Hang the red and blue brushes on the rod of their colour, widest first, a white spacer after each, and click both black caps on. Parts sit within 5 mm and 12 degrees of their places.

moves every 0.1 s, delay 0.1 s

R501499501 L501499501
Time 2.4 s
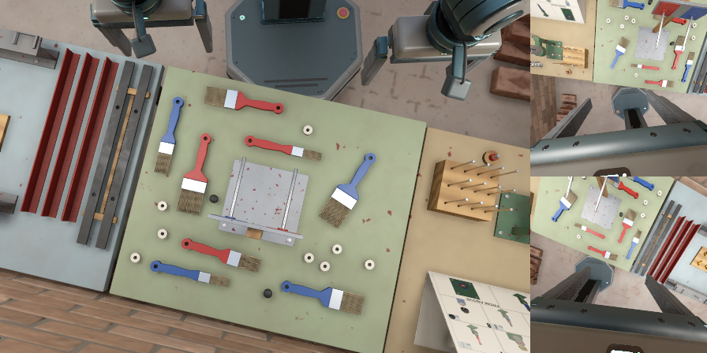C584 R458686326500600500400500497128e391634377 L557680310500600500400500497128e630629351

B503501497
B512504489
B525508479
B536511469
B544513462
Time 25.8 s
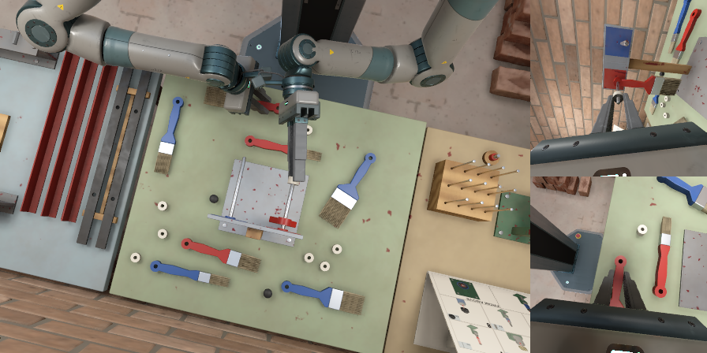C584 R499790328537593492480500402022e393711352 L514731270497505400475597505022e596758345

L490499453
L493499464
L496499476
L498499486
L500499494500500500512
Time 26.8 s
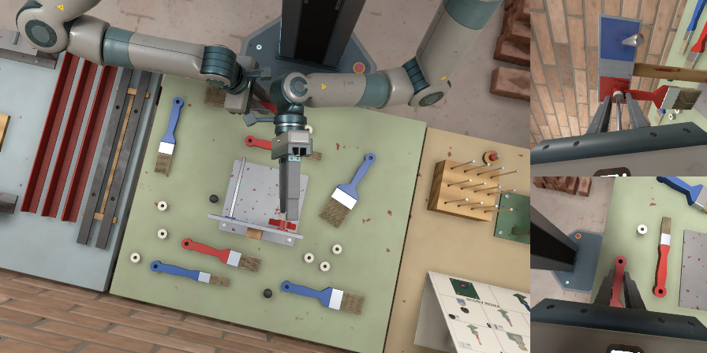C584 R499790328537593492480500402022e393711352 L510731252497505400475597506034e591755333

L504499517
L508499531e507504517
L512500545e510506526
L515500555e513507533
R501499501 L516500560500501501506e516507538
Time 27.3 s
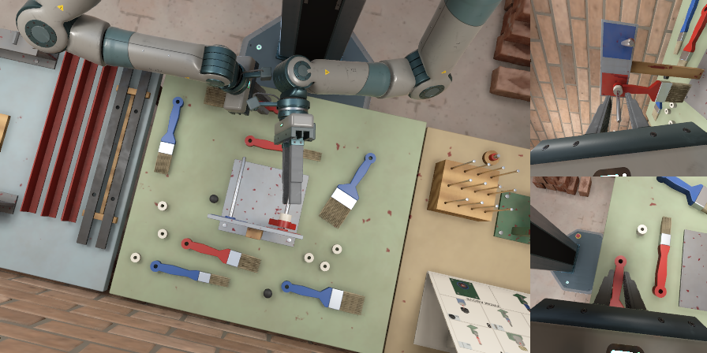C584 R499790328537593492480500402022e393711352 L511731260497505400475597506034e593756338

R501494501 L519503558500504505500e528504536
R502487500500500501500 L522508552501509511500e546500530
R505476493498502503500 L527516539505516520500e573491515
R510468485496505505500 L531523526509523527500e598479505
R518464471491511508500 L534529515515527531500e612465492
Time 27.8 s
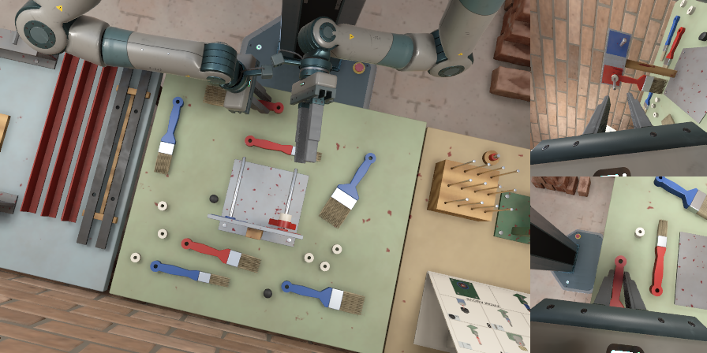C584 R499786327536593491479499402022e393711351 L520735283484507402463592513040e608757351

R525463458485518509500 L535532508522528531500e614453494
R529464450477524506500 L535534503529526528500e607444491
R530465447471528501500 L535535502536524524500e598433479
R527466452466529495500 L534535500541519518500e583428461
R523464458464528489500 L534535498545513512500
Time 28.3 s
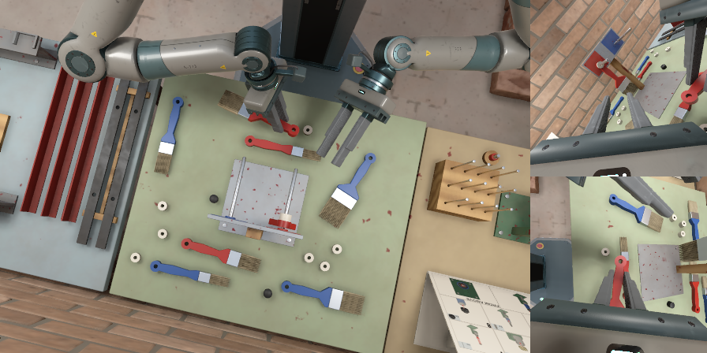C584 R508773311523591464458476412022e409721340 L533748285448522418444564553040e652739348

R517461466463526485500 L533534496547505505500
R513459473462524482500e526537535 L533535495547498499500
R509457479461522480500e523532537 L532534496545490492500
R507456484461521479500e522529535 L532535498543484486500
R506456487461519479500e523526533 L530533499540480481500
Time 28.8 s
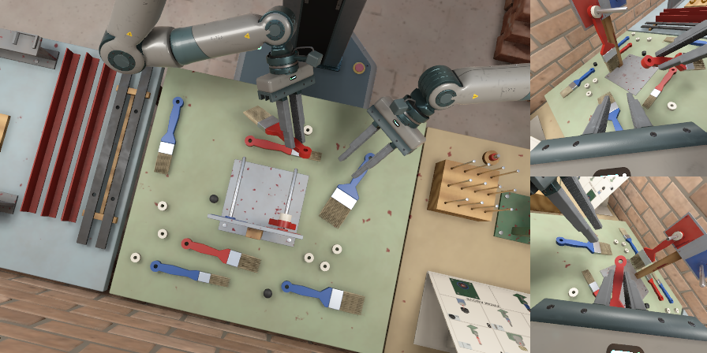C584 R516758296515556419425454453022e423737350 L546762283440560448443514581040e671715328

R504458490460518478500e526524528 L529532500535478478500
R502462492459517477500e529521522 L525526502529479478500
R501468494459517477500e533519514 L520521503522481479500
R500475495461515477500e536517506 L514513503516485483500
R499482496464513478500e539514500 L510508503510490488500
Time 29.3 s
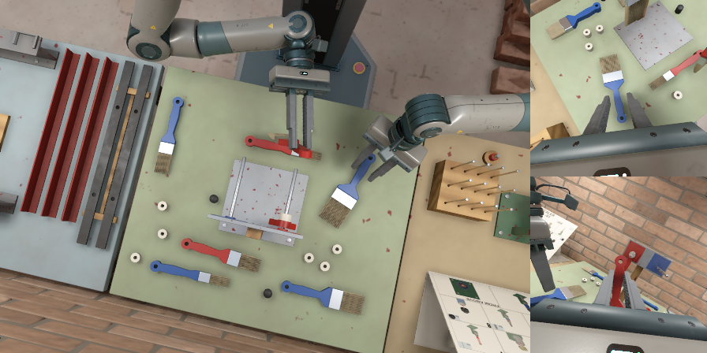C584 R518741290497496400404471504022e434747360 L558775282475593473421497562040e660716312

R498490495469511481500 L506504502506494492500
R497495493476509485500e532509499
R497499491485506490500e522507502
R496500490e512505505
R496500492497501498500e504503505
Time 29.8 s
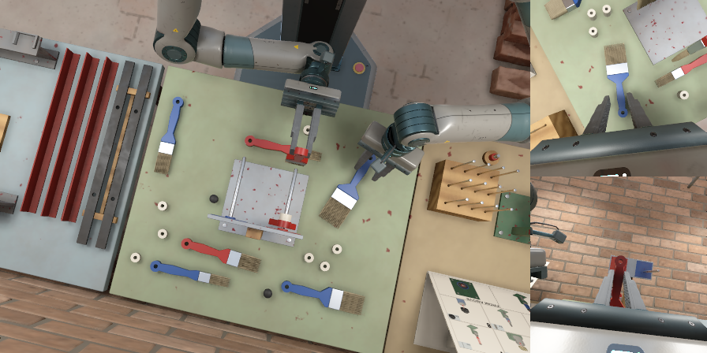C584 R517738287479463409403499523022e448752360 L560777282486597479417500556040e654719308

hold
hold
hold
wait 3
L498499501
R498499502
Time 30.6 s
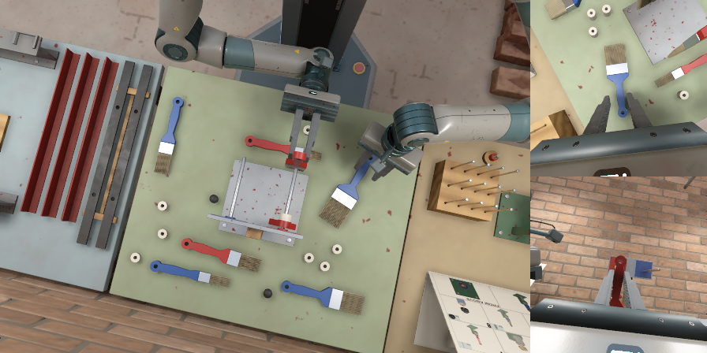C584 R516739285478462410403500524022e449752362 L560777282486597479417500556040e654720308

L498500501
hold
hold
R499499501 L499499501
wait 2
R498499498
R497499495
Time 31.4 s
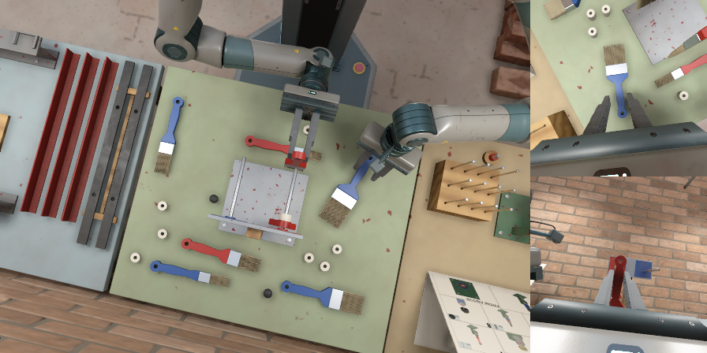C584 R516739285478462410403500524022e448752362 L560777282486597479417500556040e653720307

R497499491
R496499489
R496498489
R496499490
R497499492
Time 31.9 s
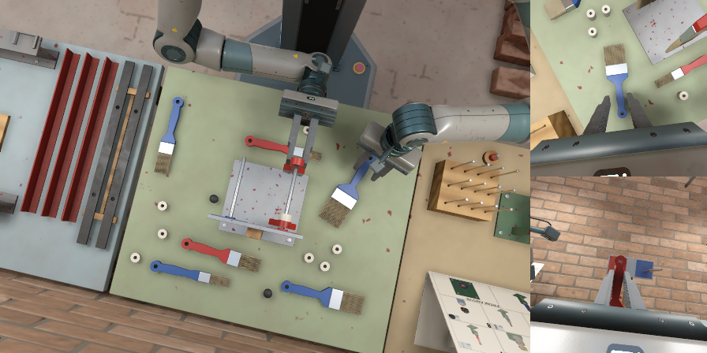C584 R515739282478462410403500524022e448752360 L560777282486597479417500556040e653720307

R498499494
R498499496
hold
hold
hold
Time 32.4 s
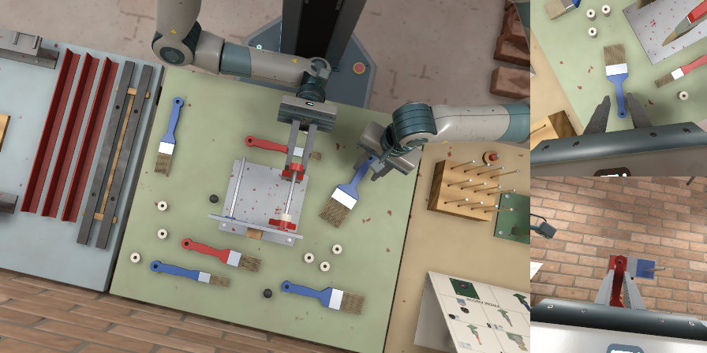C584 R514739279478462410403500524022e447751359 L560777282486597479417500556040e653720307

R497498491 L499500501499501502500
R494499480 L498500501499502505500
R491499467e497492479 L496502500498505510500
R489499459e497490474 L494502500498508515500
R489499457e497489474 L493501501498512520500e540472521
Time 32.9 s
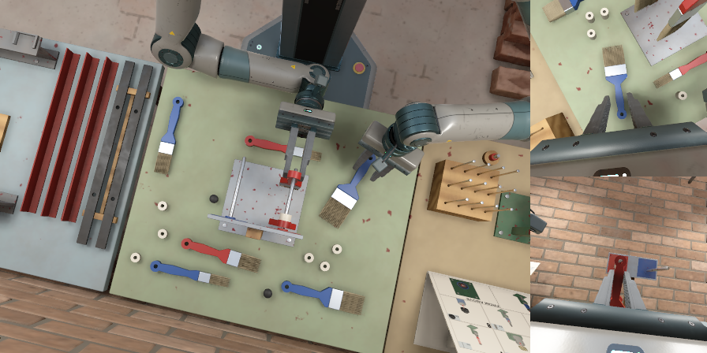C584 R513739273478462410403500524022e447750356 L559777282481596478418497558040e656719309

R489499460e498490478 L493498504499515524500e544464520
R491499470 L494496505506516523500
R494499479 L495495506514515519500
R496499488 L497494503523510508500
R497499494500500500510 L498493502528506497500
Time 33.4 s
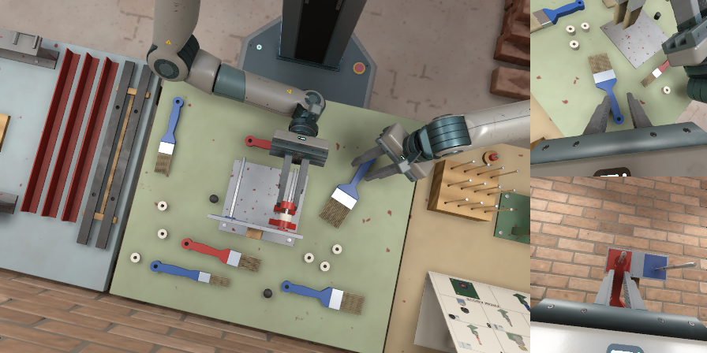C584 R510739259478462410403500524022e446747348 L557778284454587486433476570040e670706314

R498499498 L499492504529503484500
R499500501 L502492507526501474500
R500499508 L505493508519498467500
R503499517 L509496506511496462500
R507499531 L510499503503495462500
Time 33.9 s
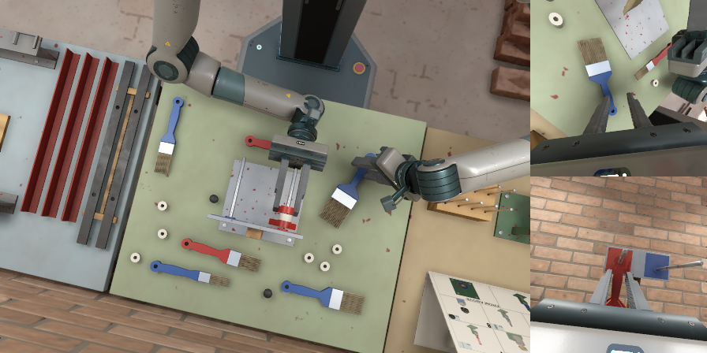C584 R509739257478462410403500524032e446746347 L557776285469592524430461560040e658705297

R510499545e502509520 L510502502498496465500
R512500556e503511525 L508506501495497473500
R511500560501501499506e503511529 L506509501494498481497
R495506556507505495500e501512536 L504511501496499489500
R475513548515509490500e497512545 L502510500
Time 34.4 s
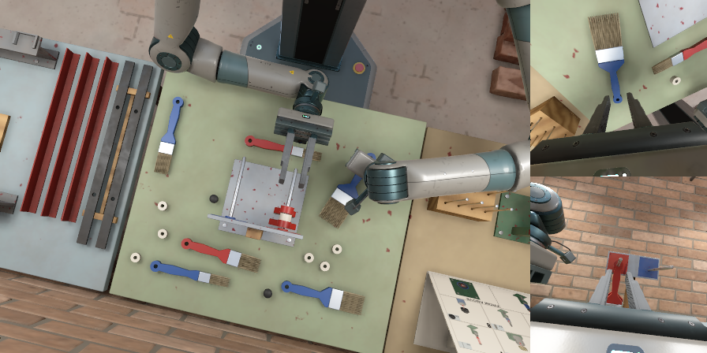C584 R513739274478463410403500524037e447750356 L561778286510597523417495556038e638709285

R451522536523513484500e491511558 L500507500
R433529526528515479500
R422533518528515475500
R418534512525514473500e463491535
R417533505521514471500e459487524
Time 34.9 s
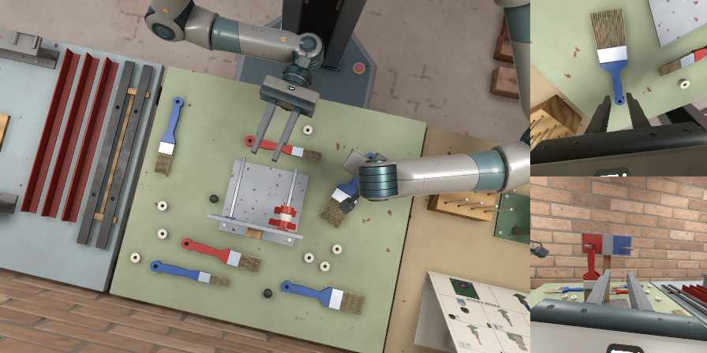C584 R497746287461493408408509539038e442753377 L562781286514597522417500556037e636710284

R418532498517516470500e458484515
R421531489515519468500e465485505
R425529480513521468500e473486495
R432527469512523468500e482490482
R438525460512524470500e491492469
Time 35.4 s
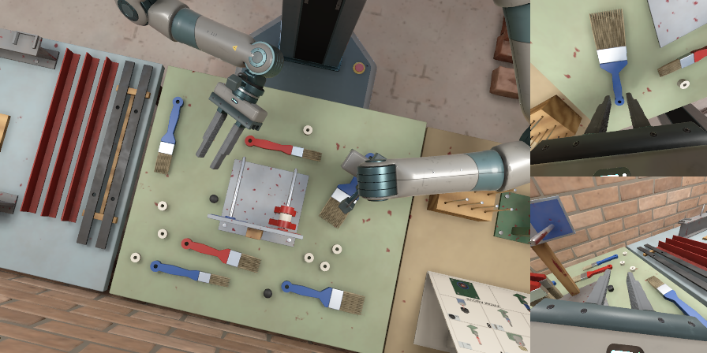C584 R461762286448541425431533565038e426748383 L561781286514597522417500556037e636710284

R444521451514522473500e497492455
R449517444517518476500e499489444
R452512439520510480500e496482436
R454508437522503484500e492474432
R455506435523495488500e488466430
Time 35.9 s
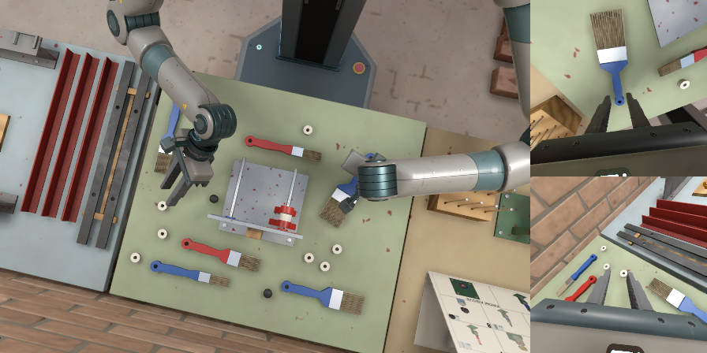C584 R437771265451573452466535588038e424743365 L561781285514597522417500556037e636710284

R456504435523489491500
R458504437522484495500
R461505442520482497500
R468509453516484498500
R476514465512487499500
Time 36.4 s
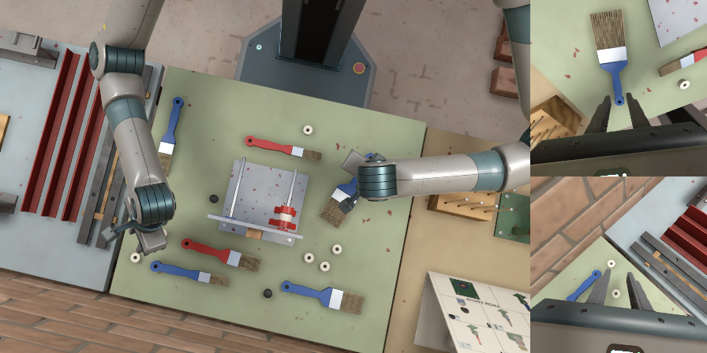C584 R419774238465590474457510590038e420728337 L561781285514597522417500556037e636710284

R486517480507491500500
R493516491
R498511498
hold
hold
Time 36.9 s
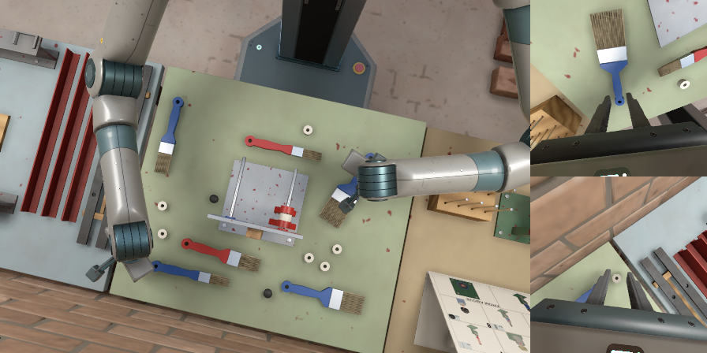C584 R413780229469593480447500585038e422722327 L561781286514597522417500556037e636710284

hold
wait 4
R501499501
hold
hold
R501506501 L501507501
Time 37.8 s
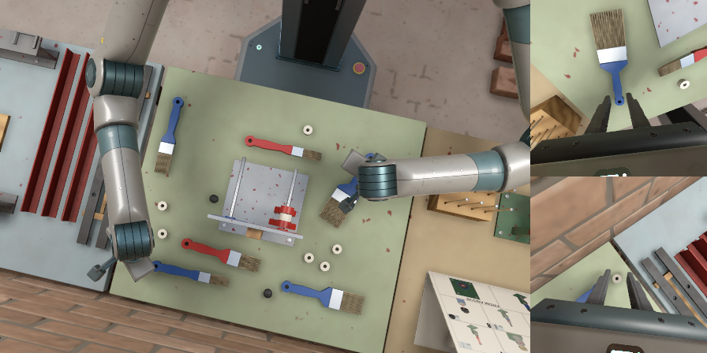C584 R413780229468593480447500585038e422722327 L561781286514597522417500556037e636710284

R501514501 L501515501
R501520501 L501521501500501500500
R501521501 L501521501
R501518501 L500518501
R501514501500500500500 L500514501
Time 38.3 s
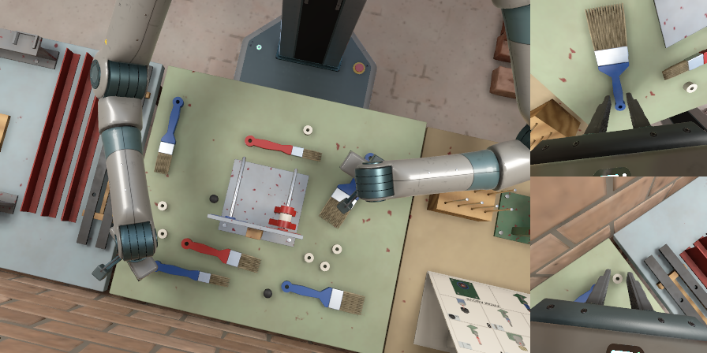C584 R413787229468593480447500585038e424723327 L562787286514597522417499556037e635712286

R501509501 L500509501
R501505501500500500462 L500505501499500500463
L500502501
R500500501
L500500501500500500500
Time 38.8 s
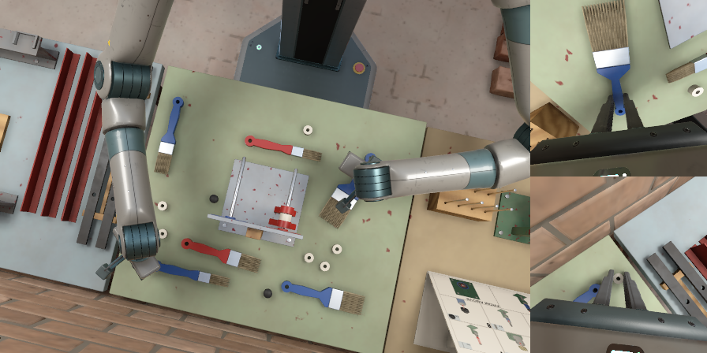C584 R413790229468593480447500585023e425724327 L562790286514597521417500556022e635714287

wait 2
L500493501
L500485501499501501500
L498476500496504506500
L497472501492509512500
L495473501485516520500e541482513
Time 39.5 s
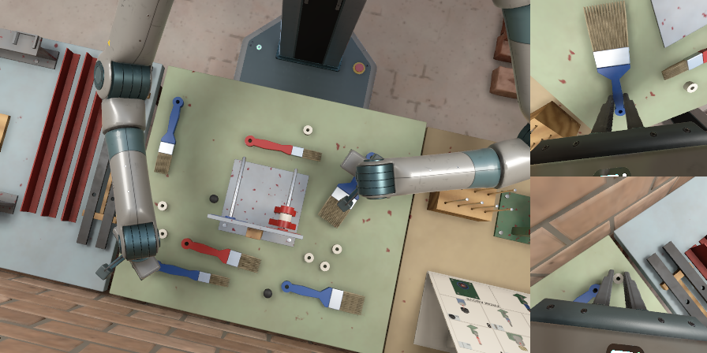C584 R413790229468593480447500585023e425724327 L561786286512598519419498559022e636712286

L492476502478521527500e554481525
L490480503472525530500e560483536
L488481504468526530500e561486545
L486481505464526527500e554491549
L485481507462525524500
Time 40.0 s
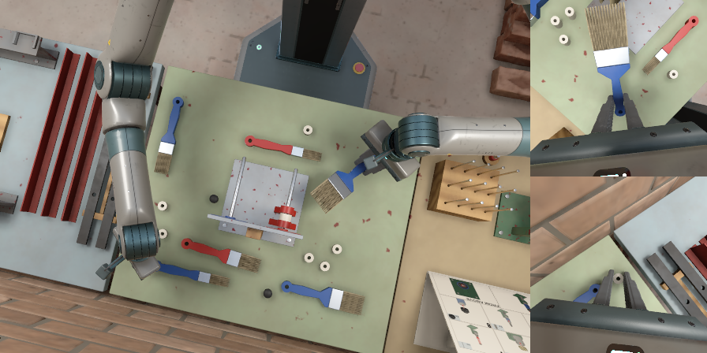C584 R413790229468593480447500585023e425724327 L558778286476596487442497581022e656706297

L484481508460524518500
L484480509460521514500
L482480511458518507500
L480480512457515502500
L476478512455511495500
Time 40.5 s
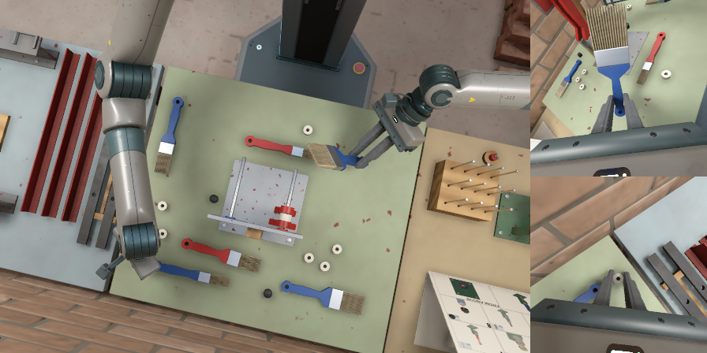C584 R413790229468593480447500585023e425724327 L552771288449573455465530589022e670708316

L472475510453507489500
L467473508453503482500e449565526
L463471507455500476500e434568521
L460471506458496471500e422566518
L459471505461494467500e414561516
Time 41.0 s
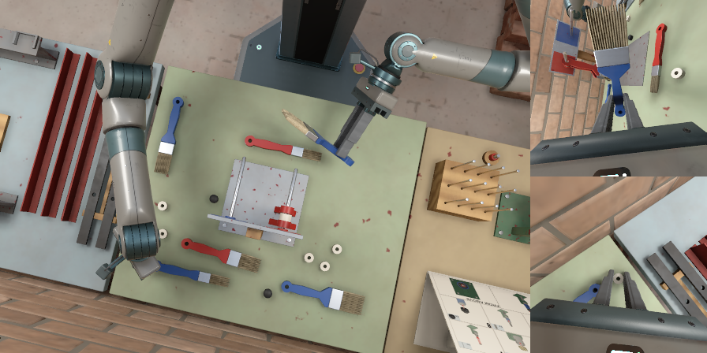C584 R413790229468593480447500585023e426724327 L541762292452542423485582555022e657730329

L457471505464493464500e410552513
L456472504467492461500e410542509
L455472505470492459500e413533509
L455472505472492458500e421526518
L455472506473493457500e431520520
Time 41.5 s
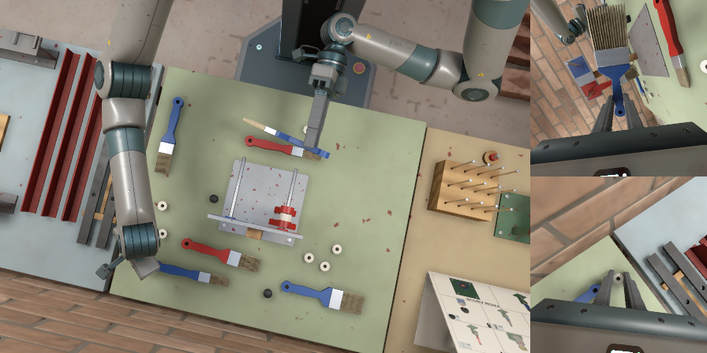C584 R413790229468593480447500585023e426724327 L523751293475516405530595508022e621751335

L455473507473494456500e442515524
L455475506474496455500e450509514
L455478505475497454500e457503502
L457483503476497455500e464499491
L459488502478498457500e470497486
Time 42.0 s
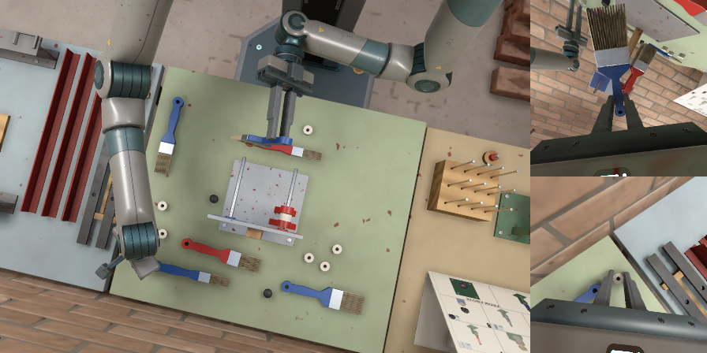C584 R413790229468593480447500585023e425724327 L504741295485490402581557482022e596757342

L465495499482499462500e478497485
L471499496486499468500e484496485
L480501492491499479500
L489501489495500489500
L495500491
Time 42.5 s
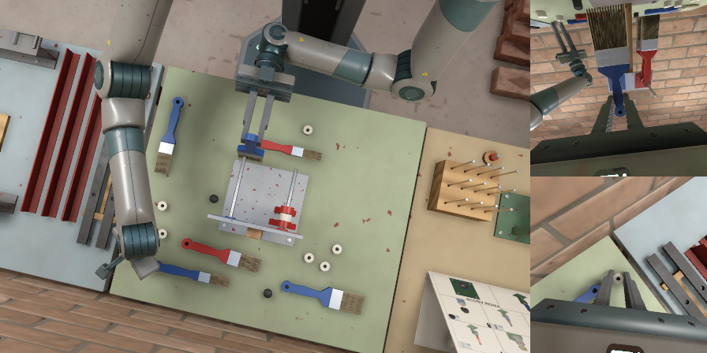C584 R413790229468593480447500585023e426724327 L490739294479474406597503477022e587756337

hold
L501499498500500499500
hold
L501499500
hold
hold
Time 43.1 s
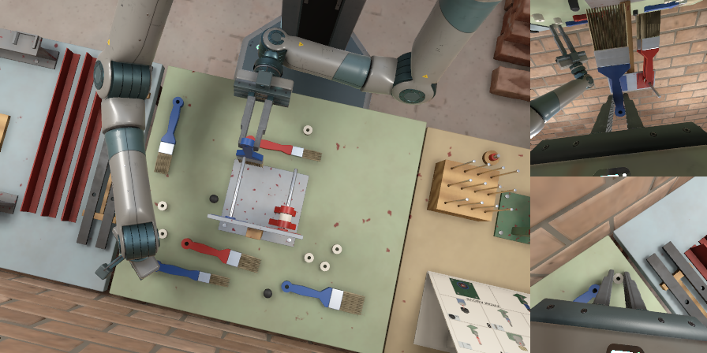C584 R413790229468593480447500585023e426724327 L489739291478474406597500477022e586755335

hold
L502499501
hold
hold
L502499500
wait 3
L500499497
L499499493
L498499490
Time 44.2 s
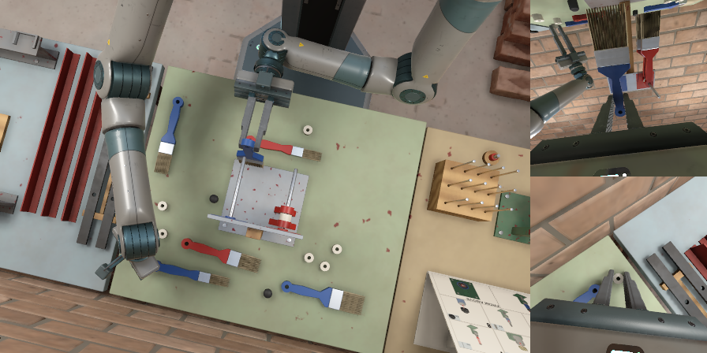C584 R413790229468593480447500585023e426724327 L489739291478474406597500477022e587755335

L498499489
L498499489
L499499490
L499499492
L500499494
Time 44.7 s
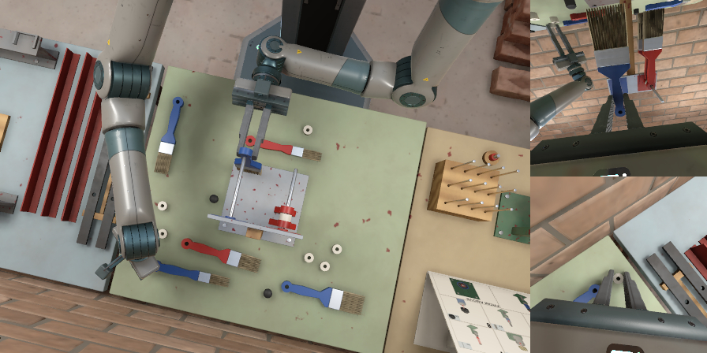C584 R413790229468593480447500585023e426724327 L488739286478474406597500477022e586755332

hold
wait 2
L501499500
hold
hold
L498499487
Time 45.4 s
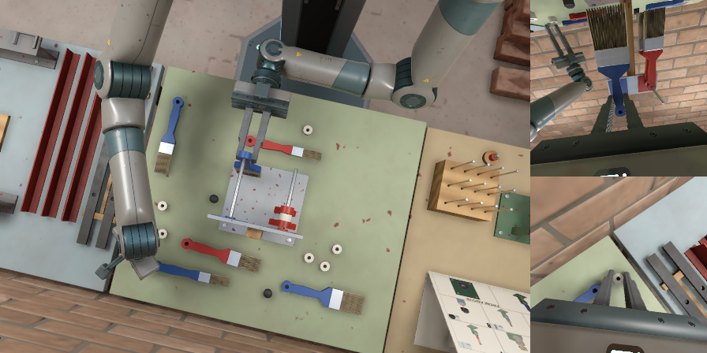C584 R413790229468593480447500585023e426724327 L488739285478474406597500477022e586754332

L494499473e494494482
L490499455e491490472
L487500444e489487467
L487500441e489487468
L489500446e489487472
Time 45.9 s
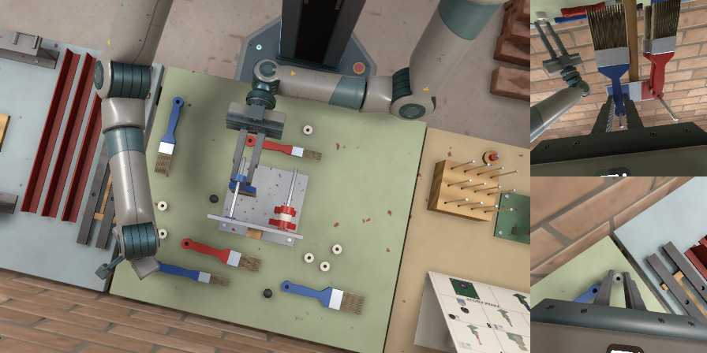C584 R413790229468593480447500585023e426724327 L484739273478474406597500477022e584752325

L492499460e492490479
L495499474
L498499486
L500499493500500500510
hold
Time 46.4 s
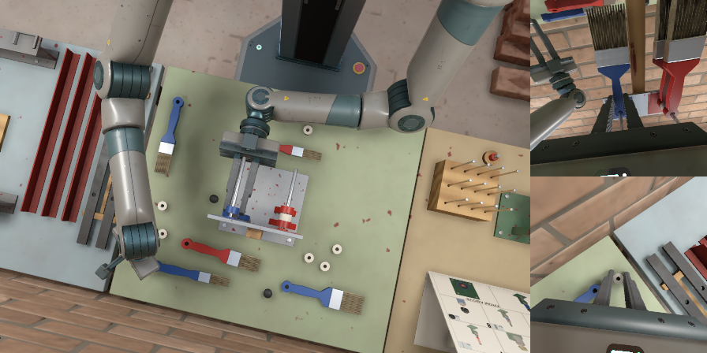C584 R413790229468593480447500585023e425724327 L481739256478474406597500477022e580748317

hold
hold
L501499502
L502499508
R501499501 L505499517
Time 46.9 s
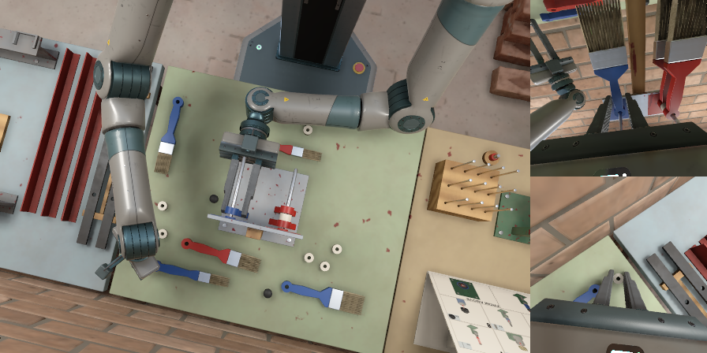C584 R413790229468593480447500585023e425724327 L481739256478474406597500477032e580748316

R501493501 L509499533
R502486502499500500500e495496499 L512499547
R507476504494500501500e489501511 L515499559e510512527
R514470509488499501500 L517499564e511512530
R524471518479499504500 L520501560503500501500e514512530
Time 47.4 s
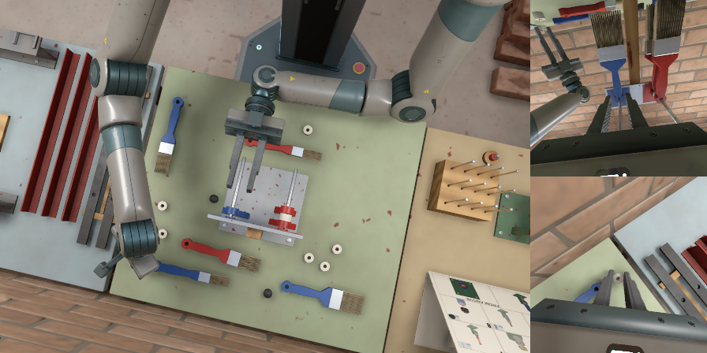C584 R414786229468592477447503585023e424724328 L484739272477475406597500477032e583751323

R531473526472500506500 L523502553505500502506e518511530
R538474535468501510500 L537506541514502504500e534509527
R544472542466501514500 L556512528524504507500e556505523
R547469549467498518500 L573517516532507510500e580497515
R548466554469494521500 L582520507535509514500e597486505
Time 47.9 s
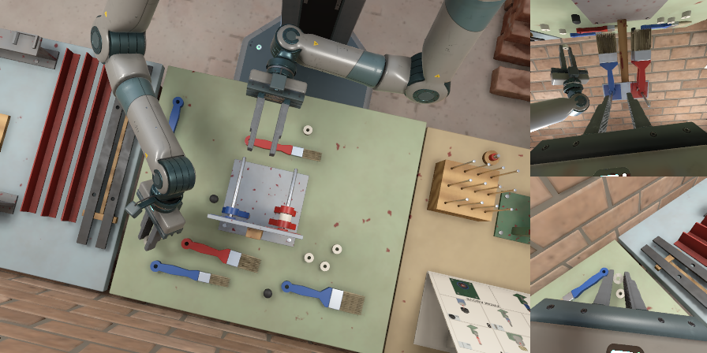C584 R427775242458572444445528578023e419736352 L499742290475492403596509475038e595756335

R547465556474489524500 L582520501533511516500e607472494
R545465555480486526500 L578518498530512517500e613459491
R544466552485485527500 L572517493528514516500e617447498
R544467549490485529500 L565517487527516514500e617433502
R545469547492485531500 L558516481527518512500e609420499
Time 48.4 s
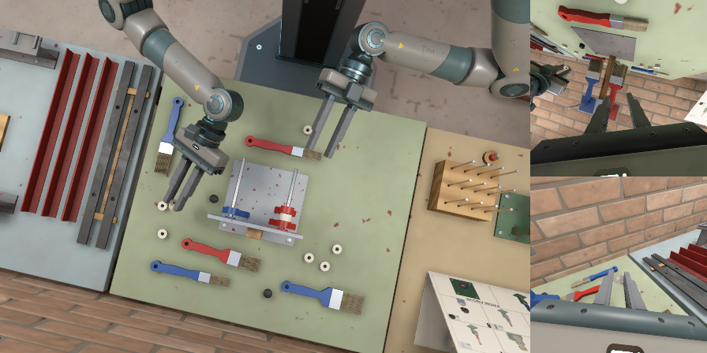C584 R445762263452535420423527558023e419743377 L530751289457527414586542470038e638744335

R547470545494485532500 L548515474528515508500e584418480
R548471543495486533500 L538516467529511503500e558423461
R551472540496486534500 L526516460530506497500e530437447
R554473536497486535500 L517518455529501492500e507453441
R559474533498486535500 L509518453529497488500
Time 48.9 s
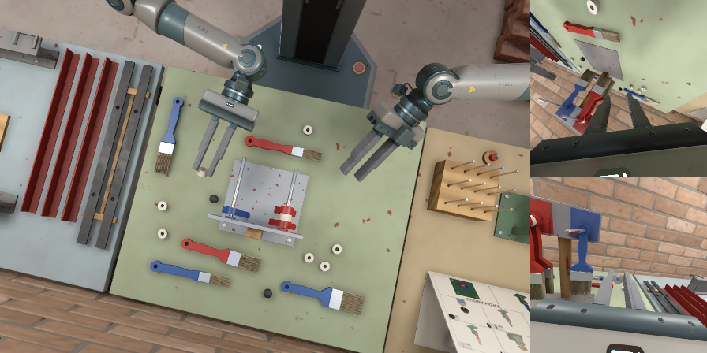C584 R465750281460508409408491539023e420744387 L547758276441553439578559477038e670714326

R564475529498485536500 L502520452529494485500
R568476524498485537500 L498521450529492482500e456488431
R573475517497483538500 L494522447531491478500e440493427
R575473510496483539500 L491523445533490475500e425493424
R571473503495483538500 L488521447533490474500e415492427
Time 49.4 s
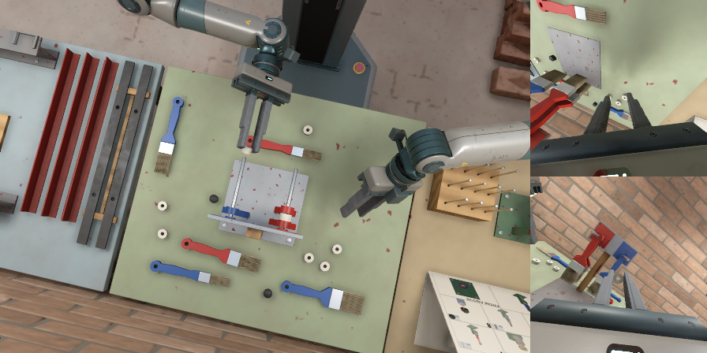C584 R492740291481490402419446521023e425747389 L548768254463585462590542506038e659706299

R565474497495485535500 L487520451531490474500e410492436
R555477492495486531500 L488519461526491477500
R545480489496489525500 L491519470521492481500
R529486487497492517500 L494519482513494488500
R514492487 L498518491
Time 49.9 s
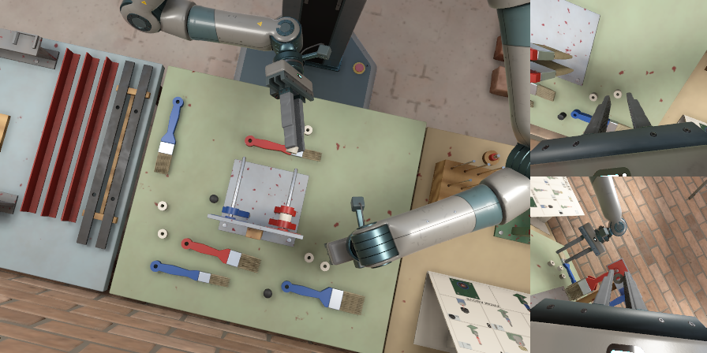C584 R516731288506482402447416512023e430749379 L544777235496600497596505528038e626703275

R504496490 L500513498
L501507501500500499500
R500499498
hold
hold
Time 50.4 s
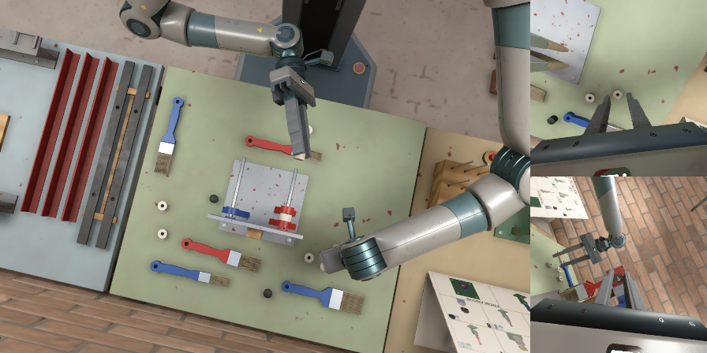C584 R518729285510481402451414512023e430749375 L543781234500600500596500529038e619704273

hold
R499499497 L499507501
R498499494 L499515500
R497500490e496496489 L499521500
R497500489 L499521500
R497500490 L499518501
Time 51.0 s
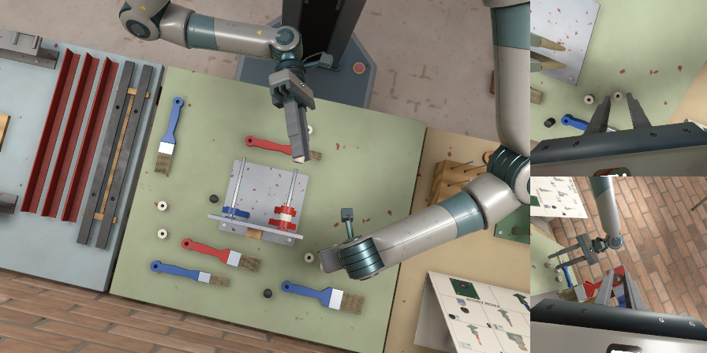C584 R517729283510481402451414512023e430748373 L543785234500600500596500529038e618706274

R498499491 L499514502
R498499493500500501500 L500509502
R498499495 L500505501500500500462
R499499497
R499499498
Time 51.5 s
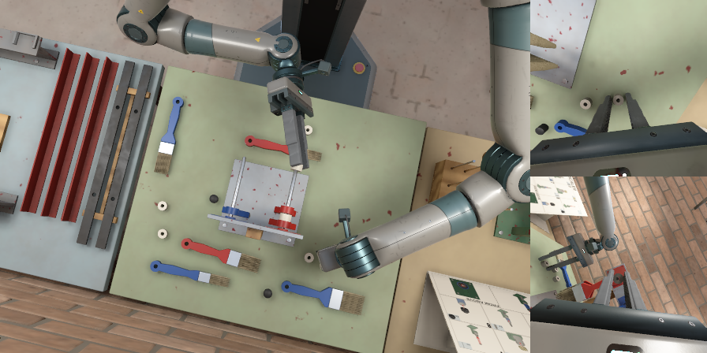C584 R516730279510481402451413512023e429747370 L543791234500600500596500529033e616708275

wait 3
R500499501
hold
hold
R496499486
R493499471
